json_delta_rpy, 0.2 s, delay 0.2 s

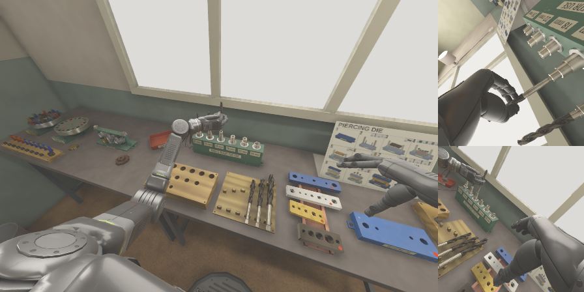R 386 -208 314, 24 29 -93, 81 46 36, 96, tips 15 -12 123, 21 106 124, 4 106 125, -13 107 122, -28 104 102. L 674 257 257, 100 -3 0, 3 100 2, 8, tips 15 -35 124, 23 -58 126, 6 -58 126, -10 -43 56, -22 -41 51. Base. Head 21 41. Camera 71 30 625, 70 28 -66, 36 -93 0

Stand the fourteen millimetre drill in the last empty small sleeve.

{"right": {"position": {"x": -0.4, "y": -0.1, "z": 0.1}}, "left": {"position": {"x": -0.9, "y": -0.4, "z": -2.0}, "rotation": {"roll": 0.2, "pitch": 0.1, "yaw": 0.2}, "grip": 0.10, "thumb": {"thumb_x": -1.8, "thumb_y": 10.0, "thumb_z": 3.0}, "index": {"index_x": 0.7, "index_y": -6.6, "index_z": 2.0}, "middle": {"middle_x": 0.2, "middle_y": -5.1, "middle_z": 1.9}}}
